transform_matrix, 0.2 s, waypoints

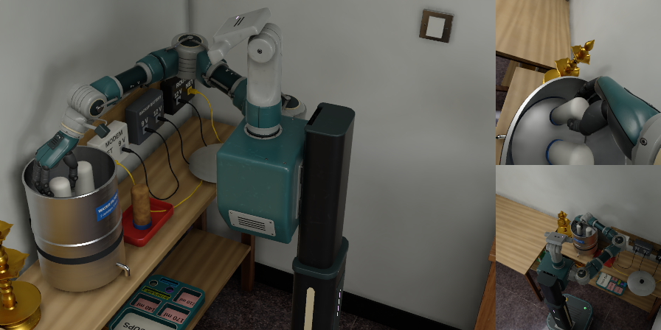R 533 86 284, 0 1 -100, 50 87 0, 42, tips 15 17 124, 21 74 126, 4 75 126, -13 66 122, -27 69 109. Base. Camera -392 1258 1331, 29 -77 -56, -93 -36 1
matrix: -0.868 0.497 -0.003 0.533 0.497 0.868 0.007 0.086 0.006 0.005 -1.000 0.284; gripper: 0.042; thumb: 0.015 0.017 0.124; index: 0.021 0.074 0.126; middle: 0.004 0.075 0.126; ring: -0.013 0.066 0.122; little: -0.027 0.069 0.109
base: 0.000 0.000 0.000

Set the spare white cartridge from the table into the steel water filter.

matrix: -0.868 0.497 -0.002 0.534 0.497 0.868 0.007 0.086 0.005 0.005 -1.000 0.281; gripper: 0.027; thumb: 0.015 0.033 0.121; index: 0.021 0.064 0.124; middle: 0.004 0.068 0.124
